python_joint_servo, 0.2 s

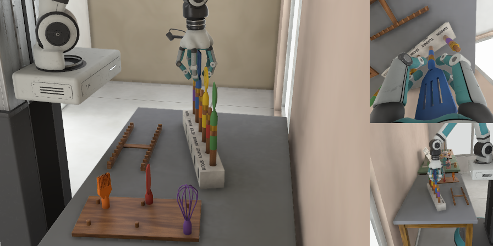R joints -29 9 126 -2 43 10, 431 200 222, 5 0 -100, 94 34 4, 42, tips 0 -29 146, 27 -9 146, 17 24 146, -17 24 146, -27 -9 146. Torso joints 663. Base. Camera 723 -1165 669, -22 89 -41, 97 24 0
arm.servo_j([-0.504, 0.165, 2.191, -0.030, 0.742, 0.176])
arm.gripper.move(0.042)
arm.move_thumb(0.000, -0.029, 0.146)
arm.move_index(0.027, -0.009, 0.146)
arm.move_middle(0.017, 0.024, 0.146)
arm.move_ring(-0.017, 0.024, 0.146)
arm.move_little(-0.027, -0.009, 0.146)
torso.move(0.663)
base.move(0.000, 0.000, 0.000)

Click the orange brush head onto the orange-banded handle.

arm.gripper.move(0.044)
arm.move_index(0.028, -0.010, 0.146)
arm.move_middle(0.018, 0.024, 0.147)
arm.move_ring(-0.018, 0.024, 0.147)
arm.move_little(-0.029, -0.010, 0.146)
